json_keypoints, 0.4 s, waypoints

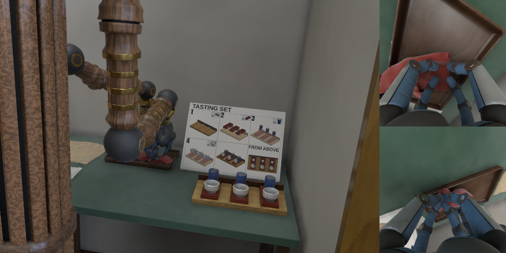R 603 -208 64, 31 21 -93, 81 45 37, 0, tips 0 -9 179, 13 3 179, -4 10 178, -13 -1 180. L 731 -126 30, 0 0 -100, 33 94 0, 37, tips 0 28 179, 28 0 179, 0 -28 179, -29 0 179. Base. Camera -776 -558 617, 95 14 -28, 17 -98 6
{"right": {"points": [565.9, -233.7, 175.3, 594.5, -212.5, 60.2, 610.7, -203.5, 67.6], "thumb": [0.0, -9.1, 178.6], "index": [12.7, 3.5, 179.0], "middle": [-4.3, 9.8, 177.7], "ring": [-13.5, -1.1, 180.4]}, "left": {"points": [730.8, -125.8, 149.6, 740.3, -98.7, 29.7, 721.7, -152.4, 29.6], "thumb": [0.0, 28.3, 178.7], "index": [28.3, -0.1, 178.8], "middle": [0.1, -28.1, 178.9], "ring": [-28.8, -0.1, 179.0]}, "base": [0.0, 0.0, 0.000]}

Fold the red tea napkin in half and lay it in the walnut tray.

{"right": {"points": [565.9, -233.7, 175.2, 594.6, -212.5, 60.2, 610.8, -203.5, 67.6], "thumb": [0.0, 18.6, 158.9], "index": [-25.5, -0.2, 147.6], "middle": [0.0, -26.8, 148.4], "ring": [29.7, -0.2, 147.3]}, "left": {"points": [730.8, -125.4, 143.8, 740.4, -98.2, 23.9, 721.7, -152.1, 23.7], "thumb": [0.0, 28.4, 178.8], "index": [28.7, -0.1, 178.9], "middle": [0.1, -28.3, 178.6], "ring": [-29.2, -0.1, 179.0]}, "base": [0.2, 0.2, 0.001]}
